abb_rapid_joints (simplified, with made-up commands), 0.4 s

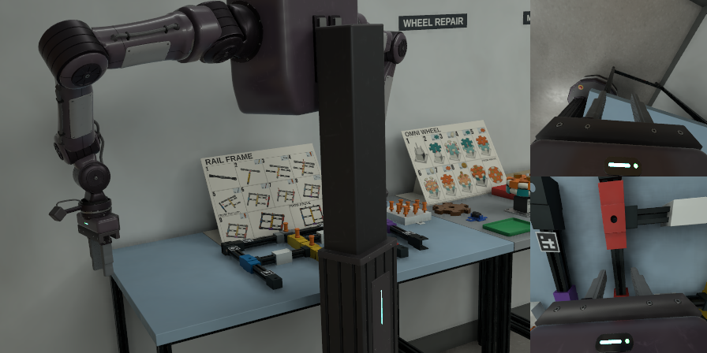R joints 14 83 -99 102 -6 -19 117, 108 -424 32, 0 0 -100, 41 91 0, 44. L joints 57 84 -99 111 -50 -17 10, 300 394 152, 0 0 -100, 98 -17 0, 44. Torso joints 901. Base. Camera -786 1098 602, 63 -74 -21, -77 -64 -6
T_ROB_R: MoveAbsJ [14.4,83.2,-98.6,102.1,-6.3,-18.6,117.2], v10, fine, tool0;
T_ROB_R: g_MoveTo 44.0;
T_ROB_L: MoveAbsJ [56.9,84.4,-99.0,110.5,-50.4,-16.5,10.4], v10, fine, tool0;
T_ROB_L: g_MoveTo 44.4;
Set_torso [900.6];
Set_base [0.0,0.0,0.0];

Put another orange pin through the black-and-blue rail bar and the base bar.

T_ROB_R: MoveAbsJ [15.0,91.9,-97.1,106.8,-8.1,-14.9,100.5], v150, fine, tool0;
